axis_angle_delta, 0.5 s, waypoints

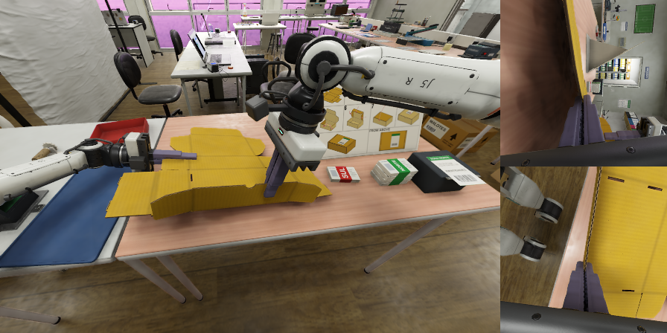R 407 -42 920, -6 21 -98, 96 27 0, 2. L 567 177 874, 18 -96 -20, 18 -17 97, 2. Base. Head 0 44. Camera 152 0 1241, 72 0 -70, 0 -100 0

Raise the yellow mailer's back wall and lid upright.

right position: -0.4 0.1 -0.7; rotation: -0.42 -0.55 -0.72 1.9; gripper: 0.0
left position: 0.3 -0.6 0.8; rotation: 0.18 -0.94 -0.28 16.1; gripper: 0.0
base: 0.0 0.0 0.0
